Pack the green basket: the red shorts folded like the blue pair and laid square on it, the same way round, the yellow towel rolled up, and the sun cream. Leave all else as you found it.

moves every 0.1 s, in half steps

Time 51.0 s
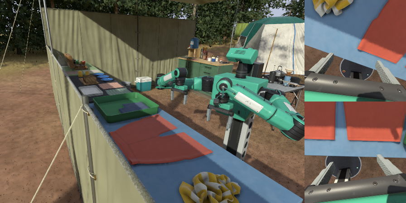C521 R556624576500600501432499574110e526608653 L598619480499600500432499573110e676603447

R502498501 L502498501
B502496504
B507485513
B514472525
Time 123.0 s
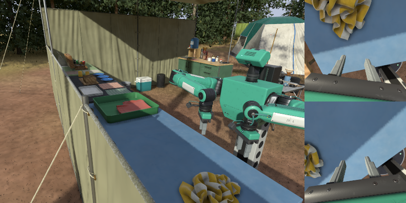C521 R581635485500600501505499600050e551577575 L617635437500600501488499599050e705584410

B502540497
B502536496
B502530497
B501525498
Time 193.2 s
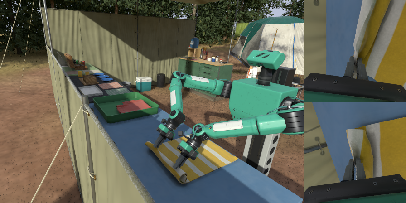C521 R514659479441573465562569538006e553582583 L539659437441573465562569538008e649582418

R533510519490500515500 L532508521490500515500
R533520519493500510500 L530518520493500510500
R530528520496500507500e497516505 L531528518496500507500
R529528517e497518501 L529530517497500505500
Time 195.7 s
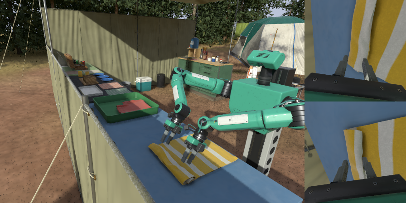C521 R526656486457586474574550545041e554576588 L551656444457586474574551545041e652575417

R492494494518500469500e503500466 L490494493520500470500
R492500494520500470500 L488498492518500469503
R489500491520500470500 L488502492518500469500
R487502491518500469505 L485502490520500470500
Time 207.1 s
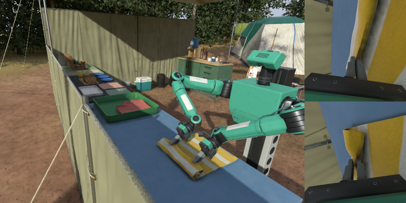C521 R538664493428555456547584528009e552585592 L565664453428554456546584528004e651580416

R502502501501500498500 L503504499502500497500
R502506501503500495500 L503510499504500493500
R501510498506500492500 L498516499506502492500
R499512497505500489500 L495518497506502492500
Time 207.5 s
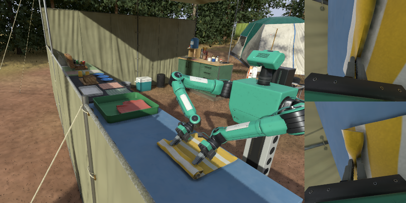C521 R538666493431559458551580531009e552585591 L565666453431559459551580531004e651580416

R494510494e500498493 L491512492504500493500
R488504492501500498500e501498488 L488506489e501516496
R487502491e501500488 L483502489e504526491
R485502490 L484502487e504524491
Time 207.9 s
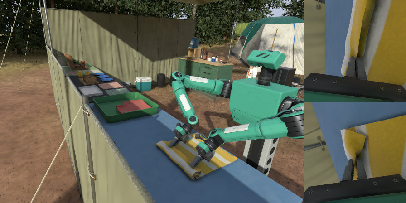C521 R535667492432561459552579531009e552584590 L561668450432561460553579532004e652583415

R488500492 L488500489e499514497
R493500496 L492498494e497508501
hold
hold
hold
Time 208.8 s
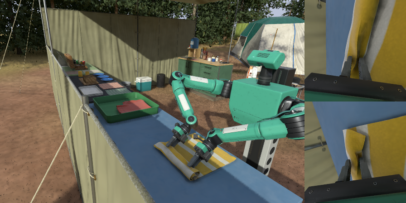C521 R533666490432561459552579532023e552583589 L559667449433561458553579532018e651584415

R508486503 L509486504
R519480511 L519480511
R529472517 L528472516
R531470518501500498504 L530470520501500498506
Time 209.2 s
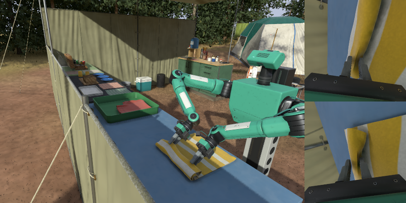C521 R537662493432561459552579532023e553581591 L563663451433561459553579532020e653582414

R518470512508500488500 L518470512508500488500
R505472503516500477504 L503472502516500477505
R497474498519500472500e513452494 L496474495519500472500e511462505
R495478497517500471503e514458490 L493474496517500471504
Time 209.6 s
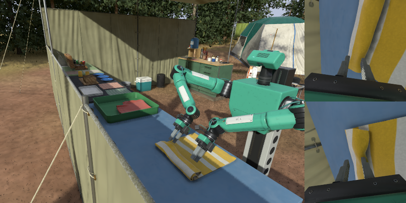C521 R538657493444576467565565540034e555573593 L564657451445576466565565539033e656575414

R493480496516500472500 L493478496517500471500
R493482496516500472500 L492482494519500472503
R492488494517500471500 L490488493519500472500
R490494493520500470505 L490496493519500472503
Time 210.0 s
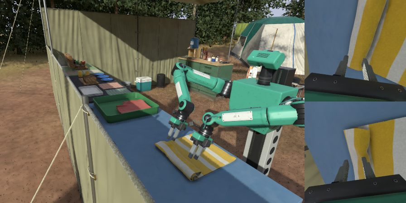C521 R536654492462590478577544547039e557568591 L561654450463590477577544546039e656572415

R490500493519500472500 L490500493519500472500
R490502493517500471500 L488500492517500471500e474522514
R487500491517500471500 L487502491517500471500e468524519
R483502489519500472503 L484502492519500472504
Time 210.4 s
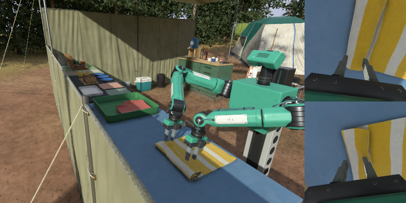C521 R533654490483598490584519551042e556571584 L558654448484598490584519551043e651576417

R482502488518500473500 L483502489518500473500
R480502487516500472500 L481502485516500472500
R478502486516500472500 L478502486517500471500
R478504486518500473500 L477502487516500472500
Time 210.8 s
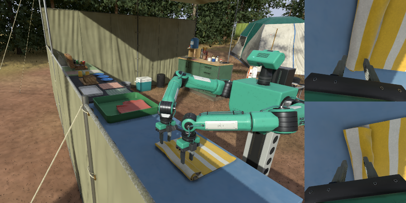C521 R528655487505600503585494552042e556579573 L553655445506600503586493551043e642584424

R482504488514500478500 L483502489513500480500
R488502492510500485505 L490502493509500487500
R495498497 L497500498504500493500
R501496498500500500497 L502498501
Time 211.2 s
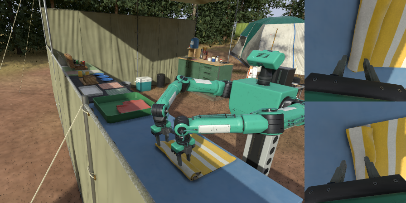C521 R525656485515598509584482551047e557585563 L550656444515598509585482550043e635590431

hold
R502498501 L503498499
hold
hold
hold
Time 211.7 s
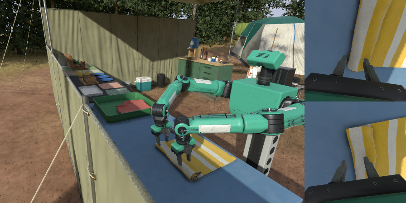C521 R525656485515599509584483551044e557585563 L550656444515598509585483551043e635590431

R503508502501500498500 L503508499
R503520502501500498503 L503518499501498498500
R504532501501500498500 L502530501e486520514
R504536501501500498497 L502536501499500497500
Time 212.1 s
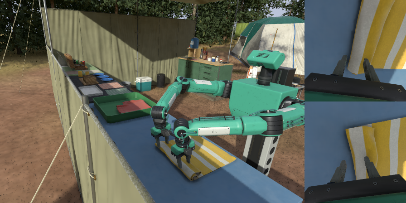C521 R525660485516598510584481551047e557587562 L550660443516598510584482551043e634592432

R505540503501500498500 L502540501499500497500
R505538503501500498500 L502538501502500497500
R504530501501500498500 L503530502
R504520501501500498500e505514482 L504520501
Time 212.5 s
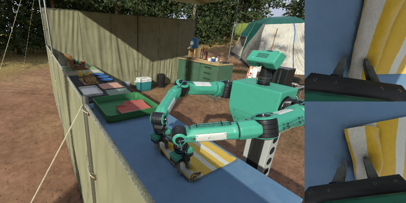C521 R526669486517598511584479551042e557592561 L550668444518598511584479551043e633597434

R502508501 L503510499
L503502499
hold
hold
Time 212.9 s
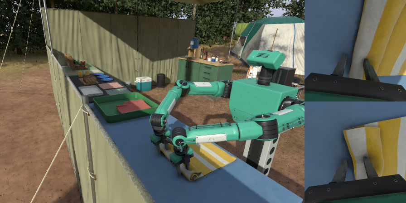C521 R526670486518598511584479551042e557592560 L550670444518598511584479551043e632598434

R505500503500500500493 L506498502500500500492
R508500506500500500486 L509498504500500500485
R508498506 L509498504
R508498506500500500490 L508498506500500500493
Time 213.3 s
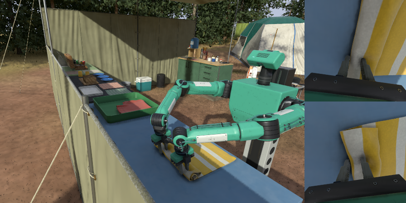C521 R527670487518598511584479551020e557592561 L551669444518598511583479551022e633598433

R509498504500500500490 L508498506
R509498504500500500494 L508498506500500500490
R509498504 L509498504499500502490
R508498506500500500495 L509498504499500502495
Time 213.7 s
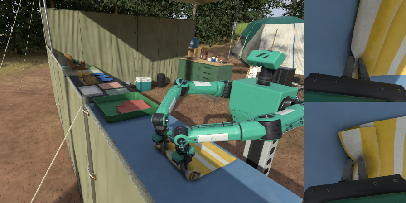C521 R528670487518598511583479551008e557591563 L553669445518598510584479551009e634597431

R507496504 L509498504500500500500
R505496503
hold
hold
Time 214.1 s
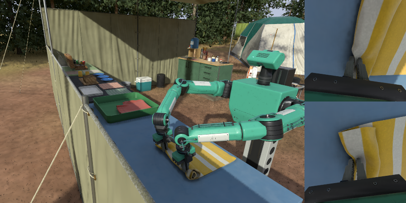C521 R529669488518598511583479551008e556590563 L553669445518598510583479551009e635596430

L503500502500500500495
L503500502500500500495
hold
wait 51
R503492502496500507500 L504496501497500505500
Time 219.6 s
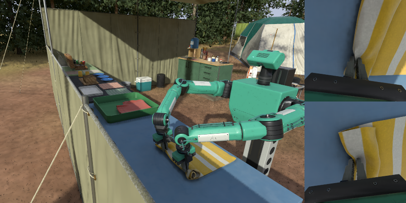C521 R529669488518598511584479551008e556590563 L553669445517598510584480551007e635596430

R503484502491500513500 L504488501492500512500e512480486
R505476503489502519500 L506480502488500518500e523466477
R507474504487502523500 L506474502487500523500
R508472503486500524495 L506474502486500524500
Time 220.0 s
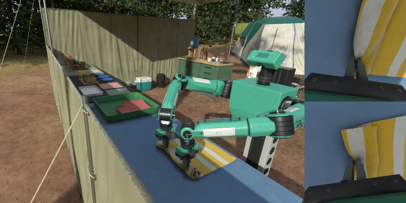C521 R530665488502600502586497551006e555583571 L554665446503600502585497552007e640589424

R507474504485500526500 L508478503484500523500
R507478504483500525500 L508480503483500525500
R508482506484500523500 L507482504485500526500
R511484505484500523500 L508484506486500524500e523468487
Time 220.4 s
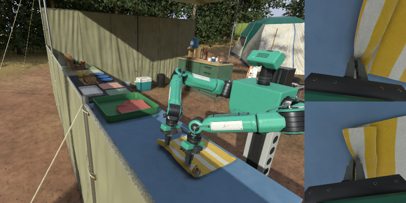C521 R531660489484598491584519551004e555576580 L555661447484598490584518551007e647582419

R511484505483500525500 L509486504486500524500
R510486507485500526500 L510484507485500526500
R510486507485500526500 L510484507483500525500
R512486508485500526500 L511486505483500525500
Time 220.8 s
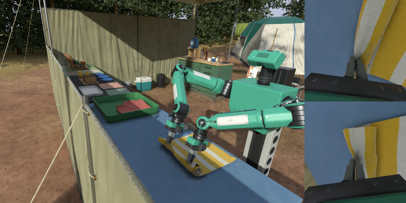C521 R533658490465591479578540547004e556570586 L557658448467592479579539548006e652575417

R513488509484500523500e501494520 L513488506483500525500
R514490507483500525500e494512523 L514488507483500525500e509480501
R515492510485500526500e494516520 L515490510485500526500e506482502
R517492511485500526500 L517492511485500526500
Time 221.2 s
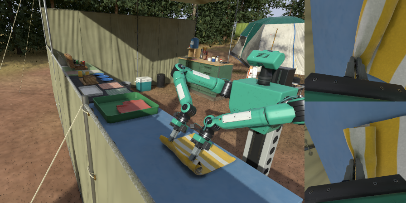C521 R536656492449580469569559542004e556570591 L560656450450581469569559542006e655570416

R517494511485500526500 L518494509483500525500
R518498509485500526500 L518498509483500525500
R519502511485500526500 L518502512483500525500
R522506514484500523500 L524504514483500525500
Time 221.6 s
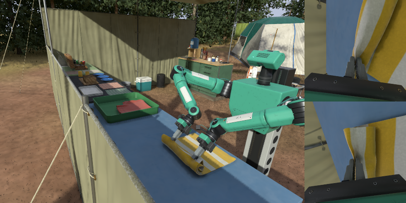C521 R540656494435565461556576534004e555573593 L564656452436566461556575534006e655571416

R525508517486502522500 L527508518487500523500
R529512517490502515500e494524491 L528514519492500516500
R532518517 L528520516
R529526517501500503500 L528526516
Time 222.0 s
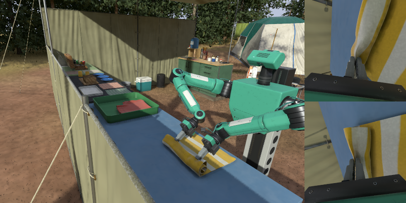C521 R546660498430557458549582529004e553578593 L570660455430558458549582530006e653575416

R525528517 L524528514
R518524512 L517522511e489514505
R512516508 L513516506
R507508504
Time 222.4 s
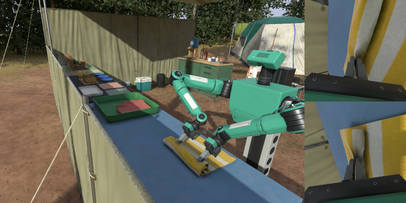C521 R549664500430557458549582529004e552582592 L573665457430558458549582530006e651578416

hold
L502500501
hold
hold
hold
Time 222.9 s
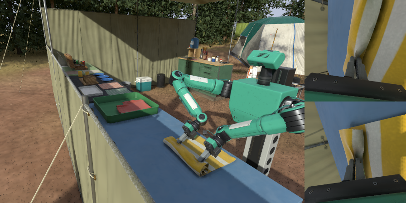C521 R549665500430557458549582529004e552583592 L573665457430558458549582530006e651579416

R504502501501498498500 L507502504501500498500
R506506502503498495500 L512506508502500497500
R506508502503500495500 L514508507502500494500
R505508503503500495515 L511506505503500495514
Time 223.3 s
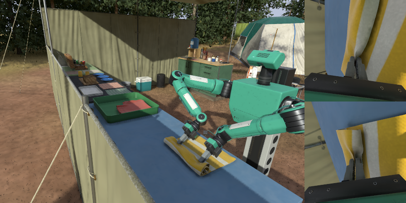C521 R550666500432560459552580531006e552583592 L575666459432561458552580531007e651579416

R502504501502500497514 L505500503
R498496499 L500496500
R498492496 L498492499
R498490499 L498490499
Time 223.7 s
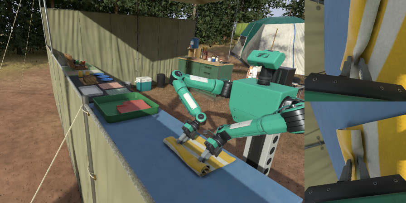C521 R550666500433561459552579532018e552582593 L575666459432561459552579532020e651579416

R508484506e502488504 L508486503
R519480511e502484504 L519480511
R526474515e503484507 L528474516
R529472517501500498506e504482508 L528472516499500497506
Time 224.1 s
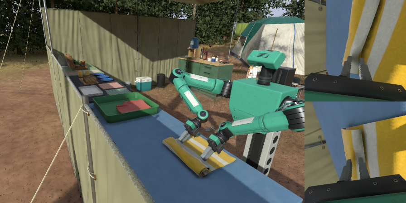C521 R554661503433562459553579532018e553579594 L579662461433561459552579532020e653576416

R517468511508500488500e509466516 L516468508507500486500
R500464500514500476509e514452519 L500464500514500476507
R494464494518500469500 L493464496519500472500
R493468493518500469504 L493470496520500470504e524464497
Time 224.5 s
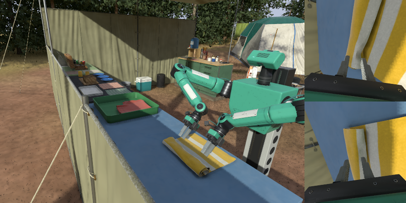C521 R554655503445577467565564540034e556570598 L579655461445576466565565539034e658568415

R493474493518500469500 L493474493521500468500e519470501
R492480494520500470503 L490478493520500470503
R490488493520500470500 L488488492520500470500
R488494492518500469500 L488496492518500469500
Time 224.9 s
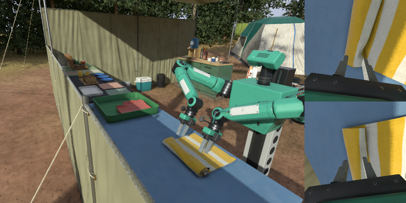C521 R551651501465591479578541547037e558564597 L577651459465591478578541547037e661564414

R487500491518500469500 L487502491518500469500
R487502491517500471504e496512471 L487502491520500470504
R486502488517500471500 L485502490520500470500
R485502490518500469500 L482502488518500469500
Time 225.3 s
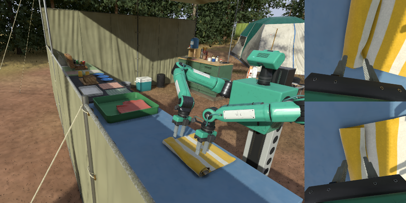C521 R548652499487599492585515551041e557567592 L573652457487599492585515551041e657569415

R482504488518500469500 L479506488518500469500e462536518
R479506488520500470503 L477506487519500472503e459536521
R478506486519500472500 L477506484519500472500e454542525
R478508486516500472500 L478508483517500471500
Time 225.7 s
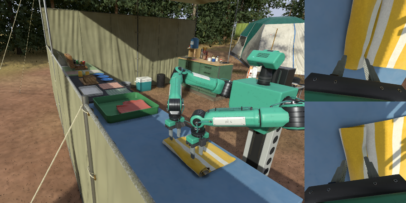C521 R543653496510599506585488551044e555574582 L567653454510599506585488551044e649577419

R483508489513500477500 L482508488513500477500
R488506492511500483500 L486504493510500485500
L495500497506500492500
hold
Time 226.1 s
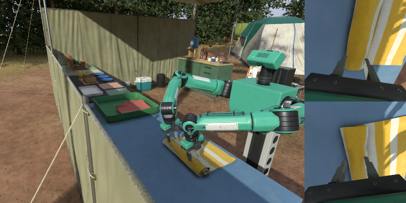C521 R540655494521597512583476550044e555579574 L564655452521597513583475550044e643583423

hold
hold
R498510499 L499510497
R497522498500500500503 L498522496499500502503
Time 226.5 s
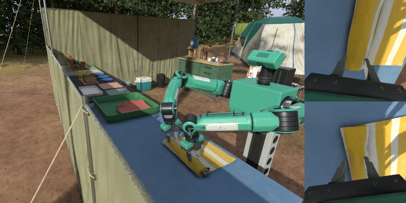C521 R540656494520597512583476550044e555579574 L564656452521597512583476550044e642584423

R495534497 L497534498
R492542497499500502500 L497542498499498502495
R491544496 L495546497e489524509
R493542496499500502497 L495544497499500502500
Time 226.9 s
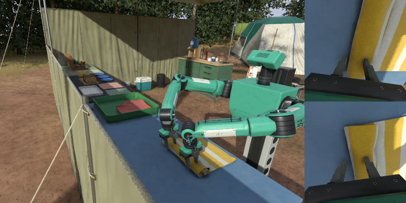C521 R538666493520597512583477550047e555585572 L563666451520597512583477551042e641588424

R495532497 L497532498
R498522499499500502492 L499522497499500502493
R503510499500500500500 L506516499
R506506502502500497493 L508508503501500498492
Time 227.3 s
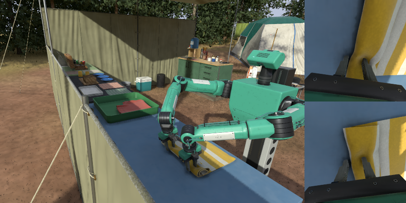C521 R538669493520597512583476550028e555588571 L562670451519597512583477551028e640591424

R508504506503500495500 L508500503503500495500
R508504506504500493490 L509500504503500492490
R508502506507498490490 L510500507505500489490
R511502505508498488490 L510500507509500487494
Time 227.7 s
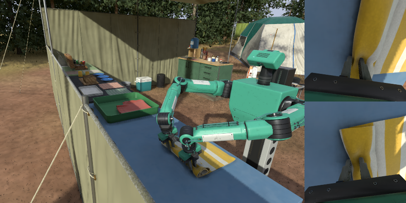C521 R539669494527595516581469550014e555589569 L564669452526595516581470550014e639593425

R512504508511500483490 L510500507511500483500
R510502507513500480493 L509498504511500481493
R508502506513500480500 L508498503512500479493
R508504506512500482500 L509502504513500480500
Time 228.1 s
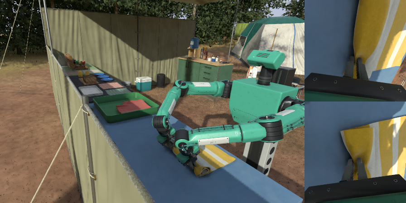C521 R540669494539589524576454546010e556594564 L565669452539589524576454547008e635598430

R507502504508500488500 L507502504508500488500
hold
R505500503501500498505
R503502502500500500490
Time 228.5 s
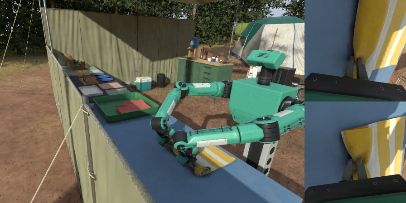C521 R540669495543586526574450545010e557596561 L565669453542587526574451545008e633600432

hold
hold
hold
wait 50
R498496499496500507500e502486501 L501494496497500505500
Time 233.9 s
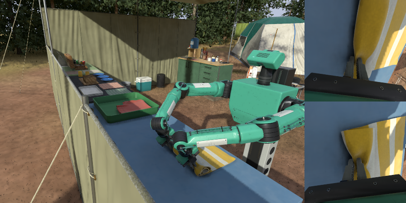C521 R540669495542587526574450545008e557596561 L565669453542587526574451546008e633600432

R495488497493500514500e498476511 L496486492492500512500e506476494
R490478493487500523500e496466521 L491476492487500520500
R486474493482500527500e493464532 L489472491483502525500
R484472492482502527500 L488472489482502527500
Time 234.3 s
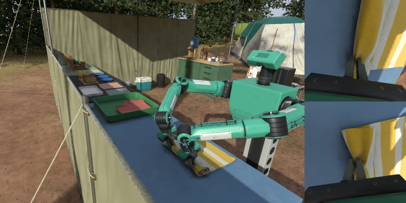C521 R538665493527595516581468550007e556588566 L563665451528595516581468549007e637592428

R484474492484502528500 L486476488482500527500
R483478489483500529500 L484478487483500529500
R483480489483500529500 L483478486483500529500
R483480489481500528500 L483478489482500527500
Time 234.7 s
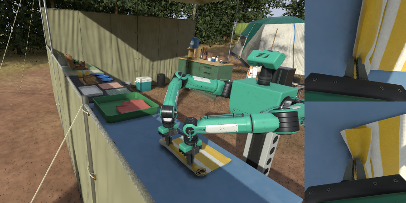C521 R534661490506600504585493552007e555581573 L558660448507600504585492552007e643584423

R481480489481500528500 L483480489482500527500
R481484492484500528500 L483482489483500529500e516472491
R482486491484502528500 L484486487483500529500e516468494
R487490491483502529500 L489488491482500527500
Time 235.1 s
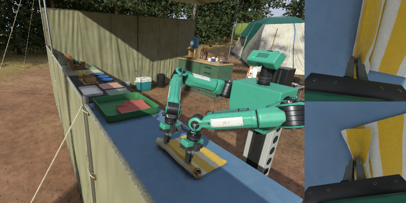C521 R529658488485599492585517551006e556575579 L555657446486599491584517551007e647577421

R492492494483500529500 L492490494481500528500
R497494498482500527500e504478515 L495494497483500529500
R499494502481500528500 L499494497483500529500
R503494502483500529500e498496521 L504496501482500527500
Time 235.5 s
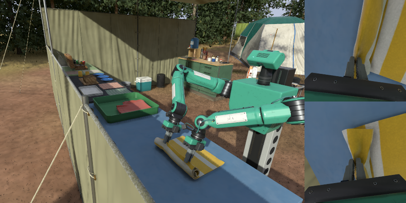C521 R528657487465591479578541547006e557569583 L554656445465591478578541547007e651571419

R507496504484500528500e492514526 L508494503482500527500
R507498507484500528500e493514522 L508496506481500528500
R512498508483500529500e496508517 L513496506481500528500e507502493
R515498510483500529500e497510512 L516498508484500528500e508526481
